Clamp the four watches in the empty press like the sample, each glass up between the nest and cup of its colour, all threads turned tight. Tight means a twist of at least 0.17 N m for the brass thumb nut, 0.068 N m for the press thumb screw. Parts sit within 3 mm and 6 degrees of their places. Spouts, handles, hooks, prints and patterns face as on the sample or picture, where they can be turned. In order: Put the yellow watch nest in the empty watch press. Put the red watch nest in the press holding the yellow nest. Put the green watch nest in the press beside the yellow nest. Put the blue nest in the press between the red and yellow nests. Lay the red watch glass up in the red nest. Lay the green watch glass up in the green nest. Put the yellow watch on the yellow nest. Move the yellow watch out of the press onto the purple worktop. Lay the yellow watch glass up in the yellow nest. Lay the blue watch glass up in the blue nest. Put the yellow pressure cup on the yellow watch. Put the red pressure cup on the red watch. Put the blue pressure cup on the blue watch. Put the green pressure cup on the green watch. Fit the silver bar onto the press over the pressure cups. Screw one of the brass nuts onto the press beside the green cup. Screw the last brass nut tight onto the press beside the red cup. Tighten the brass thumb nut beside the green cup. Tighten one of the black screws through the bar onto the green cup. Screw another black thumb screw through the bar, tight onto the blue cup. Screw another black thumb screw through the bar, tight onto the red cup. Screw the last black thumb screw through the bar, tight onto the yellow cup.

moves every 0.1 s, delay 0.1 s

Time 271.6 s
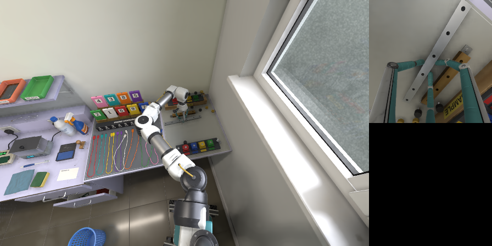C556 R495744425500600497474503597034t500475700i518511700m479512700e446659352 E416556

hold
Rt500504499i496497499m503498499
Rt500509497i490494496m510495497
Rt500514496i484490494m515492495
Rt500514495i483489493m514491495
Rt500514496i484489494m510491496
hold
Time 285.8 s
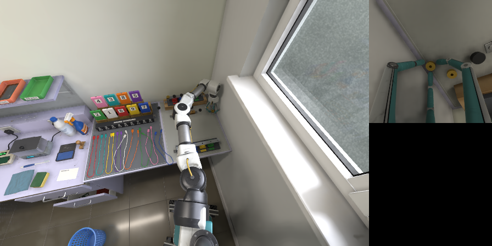C556 R562744447514599504434506575036t500476700i521512699m479512700e495660375 E416556

Rt500506500
Rt500504500i496498500m504498500
Rt500504500i497498500m504498500
Rt500505500i497498500
Rt500502499m502499499
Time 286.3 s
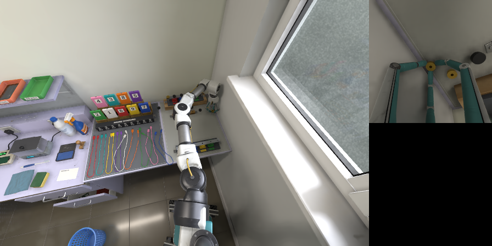C556 R562744447514599504434507575025t500482700i517510699m484509699e495660375 E416556

R500499498t500505498i493496497m507496497
Rt500507497i489494496m511493496
Rm510494497
Ri491495498
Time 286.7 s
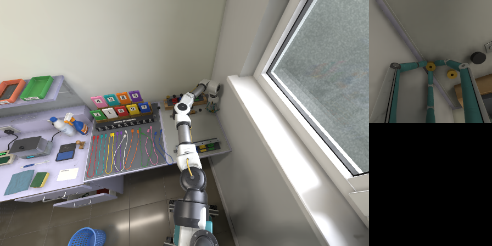C556 R562744447514599504434507575023t500483699i516509699m484509699e495660375 E416556

hold
hold
R500493494499499500500i491495497
R500487488499497500500e496494499
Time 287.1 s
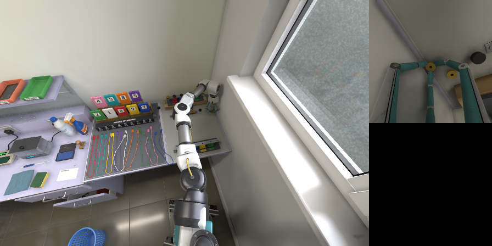C556 R562744447514599504434507575023t500483699i516509699m484509699e494660375 E416556

R501473473499494500500
R500461457500491500500
R500451440500488500500
R500449428500487501500
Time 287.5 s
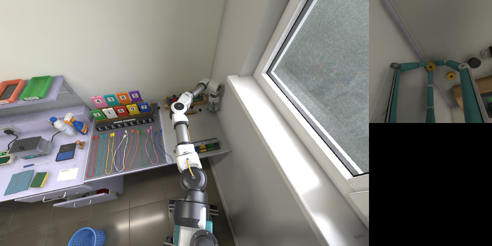C556 R562736439514599504429507570023t500484699i516509699m484509699e484655373 E416556

R500459420500486501500
R500472417500486501500
R500485416500486500500
R499493416499486500500
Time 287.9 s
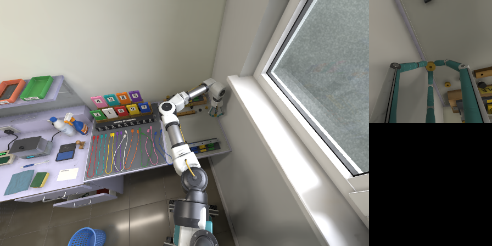C556 R562724416513599507420506559023t500484699i516509699m484509699e471652368 E416556

R500497416499486500500
R500499417499486500500
R500499419499486500500
R500499423499486500500
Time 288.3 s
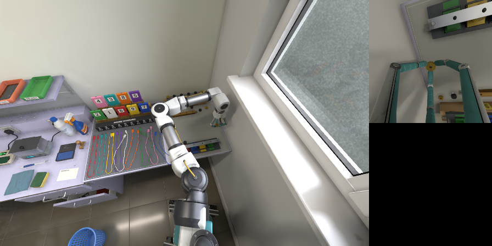C556 R562723390512599509412506546023t500484699i516509699m484509699e465651366 E416556

R499501437499487500500
R500503453499489500500
R500504471
R500505485499496500500
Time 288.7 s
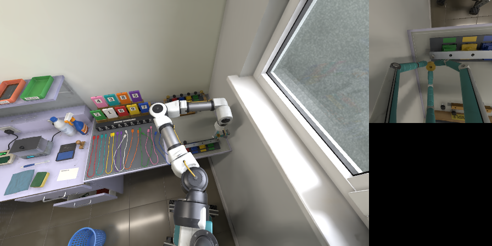C556 R561724372511599511406506534023t500484699i516509699m484509699e465650366 E416556

hold
Ri490496496m510493496
hold
hold
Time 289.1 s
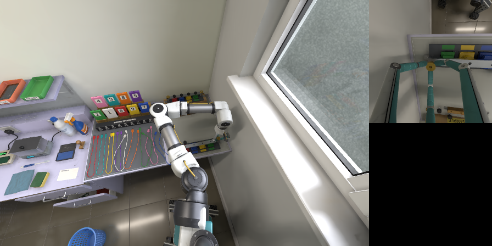C556 R561725369510599510405507532022t500483699i515510699m484509699e465650366 E416556

hold
Ri492495497m511495496
R502499499
R502499500
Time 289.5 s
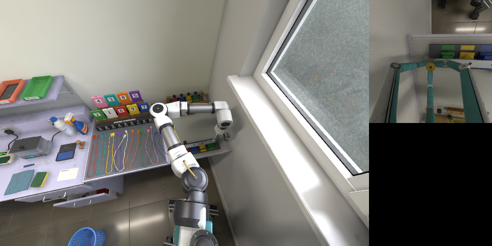C556 R561725369510599510405507532022t500483699i515510699m484509699e465650366 E416556

hold
hold
hold
R501502499
R500504499
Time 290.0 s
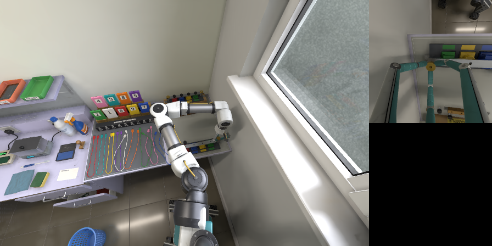C556 R561725370510599510405507532022t500484699i516509699m484509699e465650366 E416556

R500505498
R500504498
R500503498
R501502499
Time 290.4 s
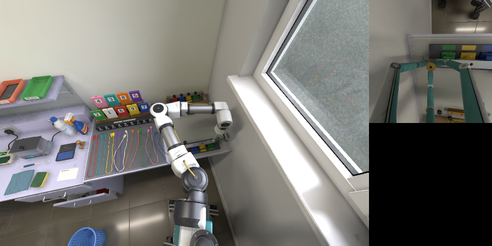C556 R561727370510599510405507532022t500484699i516509699m484509699e465650366 E416556

R501501499
hold
R501500499
hold
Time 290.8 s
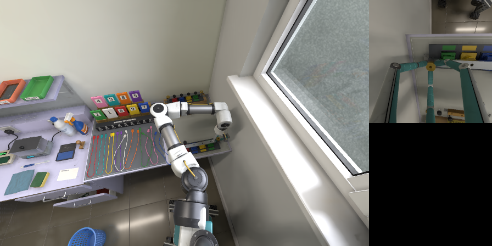C556 R561728370510599510405507532022t500484699i516509699m484509699e465650366 E416556

hold
hold
R501500498t500507498i489495496m512493495
R501502498t500508498i487494496m513492495
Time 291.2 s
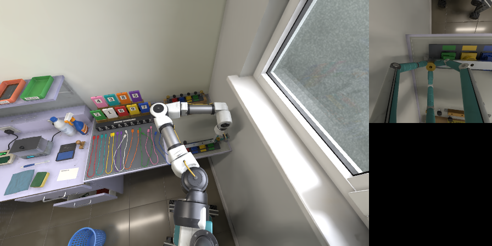C556 R561728370510599510405507532022t500484699i516509699m484509699e465650366 E416556

R501503498t500509498m514492495
R501503499
R501502499
Rt500506498i491495497m510494497
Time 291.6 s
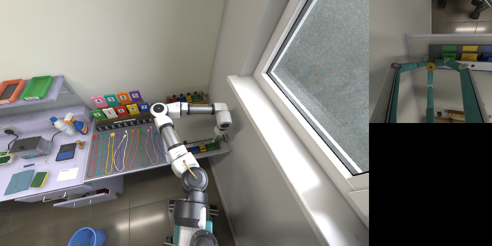C556 R561729370510599510405507532022t500484699i515510699m484509699e465650366 E416556

Rt500502499i497498499m504498499
Rt500499500i501500500m500500499
Rt500498500m499500500
Rt500498500i502501500m499501500
Rt500497500i502501500m498501500
Rt500496500i503502500m497502500
Ri502501500
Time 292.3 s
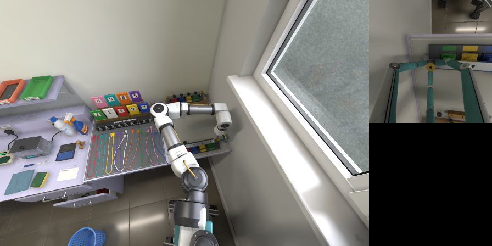C556 R561730370510599510405507532030t500479699i518512699m481511699e465651366 E416556

Rt500497500i502500500m499501500
Rt500498500
R500500499500500501500
R501500500498500503500t500499500m499500500
R501500500496500505500i501501500
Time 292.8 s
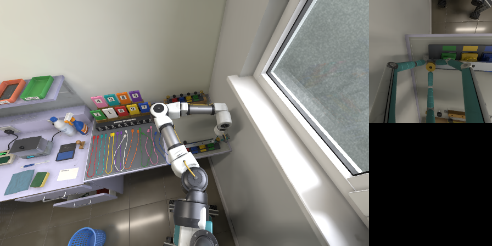C556 R561730370510599510405506532034t500476699i520512699m479512699e466650366 E416556

R503499501495500506500
R503499500494500506500
R502499500495500506500
R502499500495500505500
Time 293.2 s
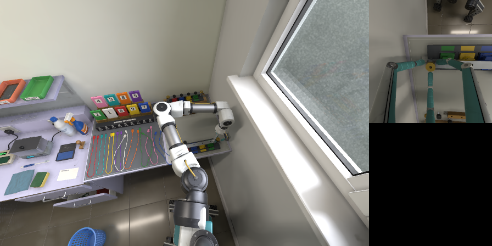C556 R561730370503600504405502531036t500476699i521512699m479512699e470650368 E416556

hold
R501499500497500502500
hold
R501499499499500501500
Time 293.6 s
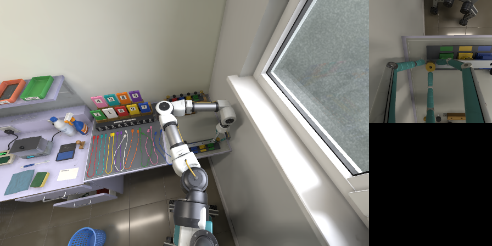C556 R561730370500600500405500531036t500476699i521513699m479512699e472650369 E416556

R501499499
Rt500502500i499499500m502499500
Rt500504500i497498500m504498500
Rt500504500
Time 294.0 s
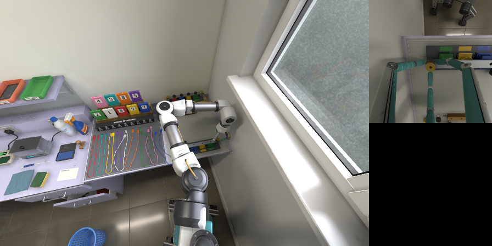C556 R561730370500600500405500531032t500478699i520512699m480511699e472650369 E416556

Rt500504500i497498500m504498500
Rt500504500i497498500m504498500
Rt500504500m504498500
Rt500499500i497498500m500501500
Rt500499500i497498501
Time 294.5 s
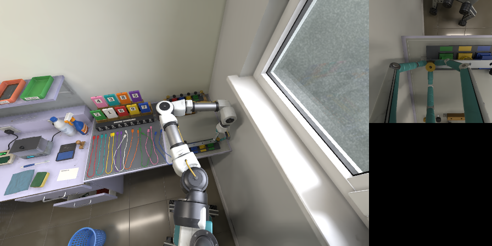C556 R561730370500600500405500531024t500482699i516509700m484509699e472650369 E416556

Rt500503499i498499500m504498499
Rt500508498i493496497m510494497
Rm509495497
Rt500507498i492496497m510494497
Rt500508498i492496497
Rm510494497
hold
hold
R501500499
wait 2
R501500499500502500500
R500500499500515500500
R500500499500531500500
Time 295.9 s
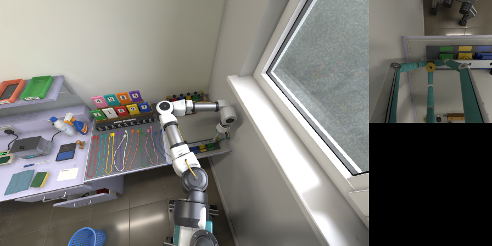C556 R561730370500600500406500535022t500483699i515509699m485510699e472650369 E416556

R500500499500551500500i490495497m512493496
R501500499501566500500t500509497i489495496m513492495
R501500499501576500500t500510497i487494496m514491495
R501500499500580501500i487495496
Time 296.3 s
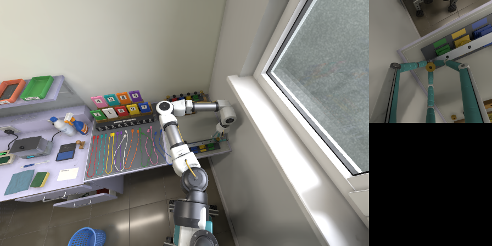C556 R561730370500600500443500582022t500484699i516508699m485510699e472650369 E416556

R501500499500582501500
R501500499500583501500
R501500499500583500500
R501500499500583500500
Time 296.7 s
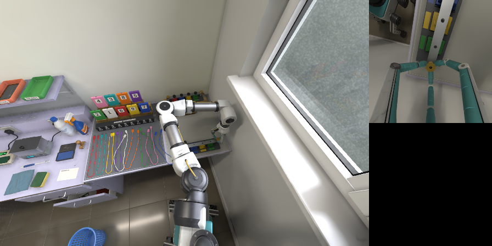C556 R561730370500600500528500596022t500484699i516508699m485510699e473650369 E416556

R501500499500583500500
R501500499500583500500
R501500498500583500500
R501500498500584500500
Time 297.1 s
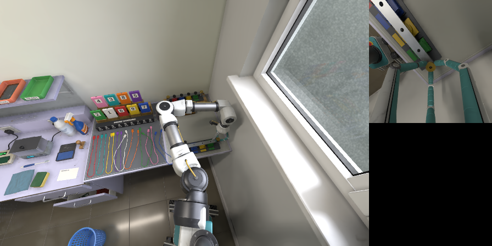C556 R561730370500600500592500539022t500484699i516508699m485510699e472650369 E416556

R502500498500584500500i486496496m514490495
R502500498500584500500
R501500498500583500500
R501500498500583500500
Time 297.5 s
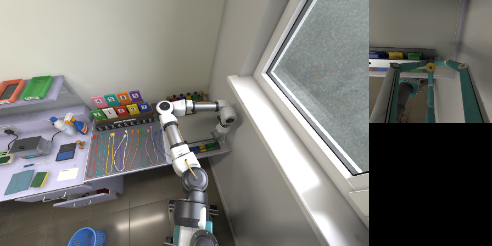C556 R561730370500600500588500452022t500483699i516508699m485509699e473650369 E416556

R501500498500583500500
R501500498500583500500
R501500498500584500500
R501500498500584500500
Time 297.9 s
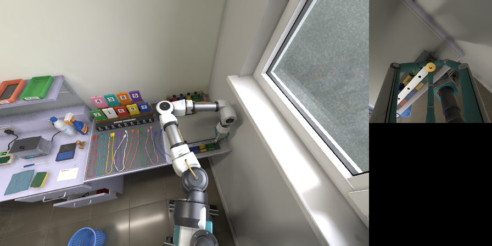C556 R561730370500600500518500402022t500483699i515508699m485509699e473650369 E416556

R501500498500584500500
R500500498500581500500
R500500498500573500500
R500500498500561500500i487497497
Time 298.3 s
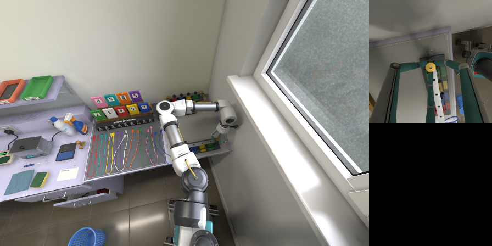C556 R561730370500600500436500423022t500483699i515509699m485509699e472650369 E416556

R500500498500541500500
hold
hold
hold
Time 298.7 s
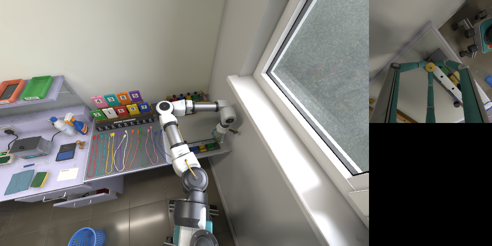C556 R561730370500600500414500450022t500483699i515509699m485509699e472650369 E416556

hold
hold
R500500498500499501500t500508497i490498497m511493496
R500500498500496501500t500503499i497499499m504498499
R500499499500484501500t500499500i501500500m499500500
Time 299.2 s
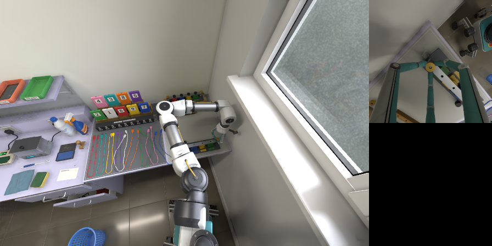C556 R561730370500600500413500450022t500483699i515509699m484509699e472650369 E416556

R500497499500469500500t500499500i501501500m499501500
R500497499500450500500t500499500i502501500m499501500
R500498499500434500500t500498500i502502500m498502500
R501498499500424500500t500496500i504502500m496503500e499503500
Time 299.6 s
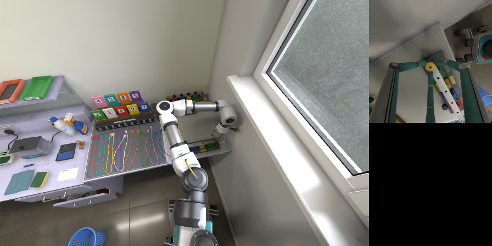C556 R561730370500600500443500418027t500480699i517510699m483510699e472650369 E416556

R501499499501420500500t500495500
R501499499501418500500i503501500
R501499498500417500500t500499500m499500500
R501498498500417500500
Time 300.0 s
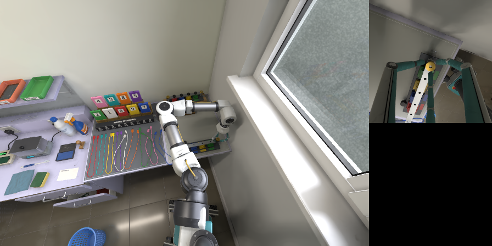C556 R561730370500600500526500403036t500475699i521512699m479512699e472650369 E416556

R501498499500417500500
R501499499500417500500
R501499499500417500500
R501499499500417500500
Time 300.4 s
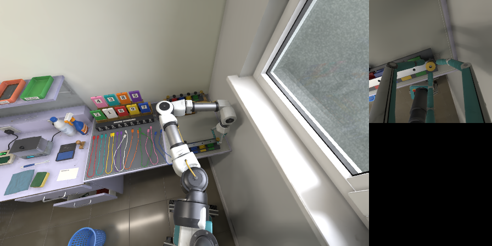C556 R561730370500600500591500459036t500476699i521512699m479512699e472650369 E416556

R501499499500417500500
R501499499500417500500
R501499499500417500500
R501499498500416500500e500502500
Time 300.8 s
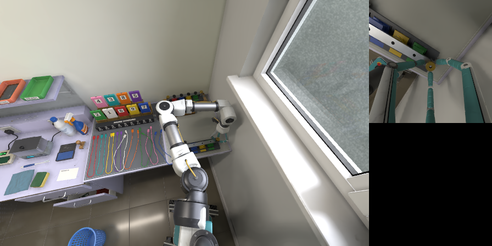C556 R561730370500600500589500546036t500476699i521512699m479512699e472649369 E416556

R501499498500416500500
R501499498500417500500
R501499499500417500500
R501499499500417500500
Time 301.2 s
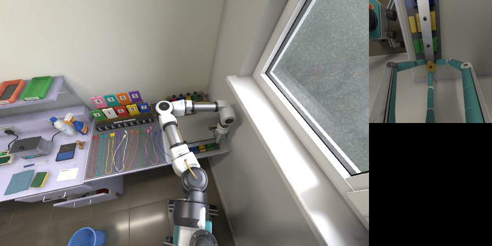C556 R560731370500600500520500598036t500476699i521512699m479512699e472650369 E416556

R501499499500417500500
R501499499500417500500
R501499499500418500500t500502500i498499500m502499500
R501499499500427500500t500504500i496498500m504498500
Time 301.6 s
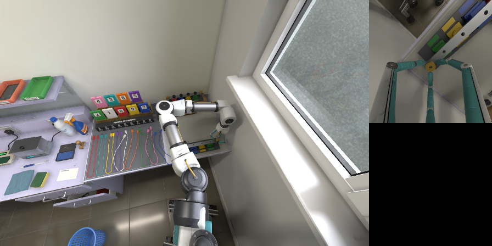C556 R560731370500600500436500577035t500476699i521512699m479512699e472649369 E416556

R501499499500439500500m504498500
R501499499500460500500t500504500i496498500m504498500
R500499499500482500500t500504500i496498500m504498500
R500499499500507500500t500504500i496498500m504497500
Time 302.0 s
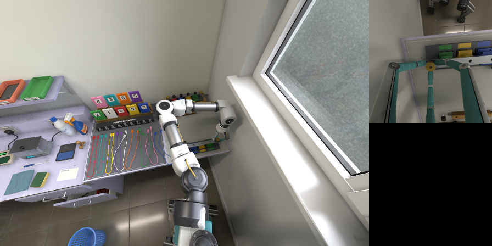C556 R560731370500600500406500535025t500481699i516509699m483509700e472649369 E416556

R500499498500529500500t500500501i501500500m500500499
R501499498500550500500t500503499i495497498m506497498
R501499498500566500500t500508497i490495496m511494496
R501499499500576500500t500511496i486492495m515492495
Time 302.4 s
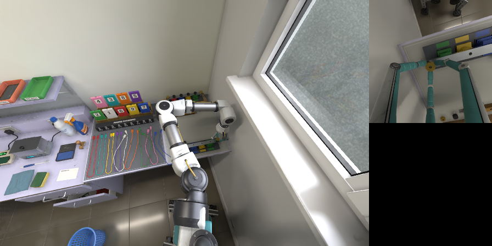C556 R560731370500600500429500570023t500482699i516509699m484509699e472649369 E416556

R501499499500581500500m514492495e500505501
R500499499500583500500
R500499499500583501500
R500498499500583501500i486493495
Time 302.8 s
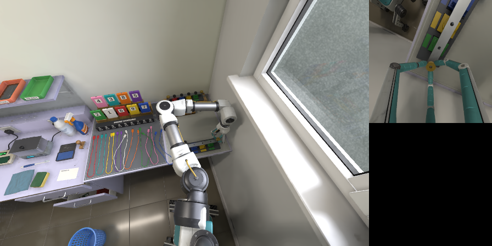C556 R562729370500600500508500600022t500483699i515508699m485509699e473649369 E416556

R501499499501583501500
R501499499500583500500
R501499499500583500500
R501499499500583500500
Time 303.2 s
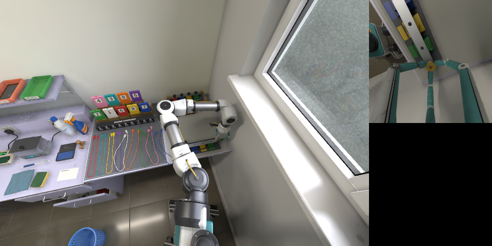C556 R562729370500600500582500557022t500483699i515508699m485509699e473649369 E416556

R501499499500583500500
R501499499500584500500
R501499499500584500500
R501499498500583500500
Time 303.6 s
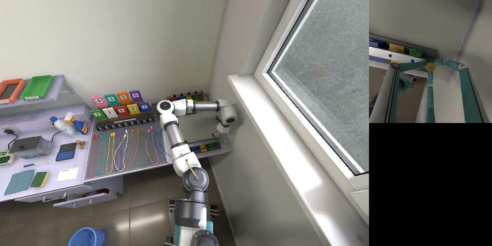C556 R562729370500600500596500471022t500483699i515508699m485508699e473649369 E416556

R501499498500583500500
R501499498500583500500
R501499498500583500500
R501499498500583500500
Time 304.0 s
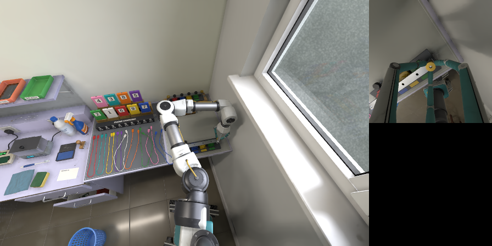C556 R562729370500600500538500407022t500483699i515508699m485508699e473649369 E416556

R501499498500583500500
R501499498500584500500
R501498498500582500500
R501499498500574500500
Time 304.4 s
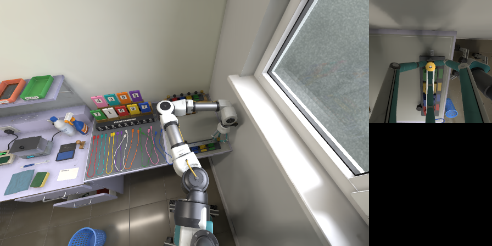C556 R562730370500600500451500413022t500482699i515508699m485508699e473649369 E416556

R501499498500561500500
R501499498500541500500
hold
hold
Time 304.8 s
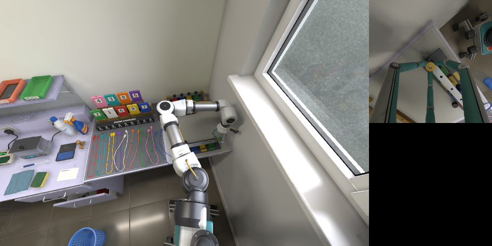C556 R562730370500600500414500450022t500483699i515508699m485508699e473650369 E416556

hold
Ri488492496m514494496
hold
Rt500508498i491494497m510496497
R501498498500499500500t500503499i497498499m504498499
R501498498500496500500t500499500i500501500m499500500
